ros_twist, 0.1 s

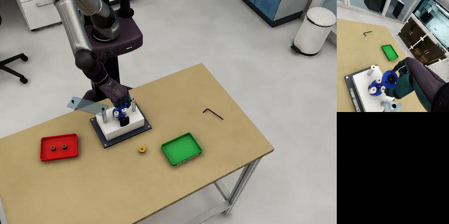R 532 -92 185, -4 5 -100, 79 61 0, 34, tips 15 13 125, 14 79 125, 6 45 63, -10 42 56, -22 41 51. Base. Camera 1347 -325 1255, -52 29 -80, 43 90 5

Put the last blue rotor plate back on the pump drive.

twist: {linear: {x: -0.019, y: 0.004, z: -0.076}, angular: {x: 0.07, y: -0.04, z: 0.05}}
gripper: {position: 0.019}
thumb: {thumb_x: 0.000, thumb_y: 0.000, thumb_z: 0.000}
index: {index_x: 0.000, index_y: 0.000, index_z: 0.000}
middle: {middle_x: 0.000, middle_y: 0.000, middle_z: 0.000}
ring: {ring_x: 0.000, ring_y: 0.000, ring_z: 0.000}
little: {little_x: 0.000, little_y: 0.000, little_z: 0.000}
cmd_vel: {linear: {x: 0.000, y: 0.000}, angular: {z: 0.00}}
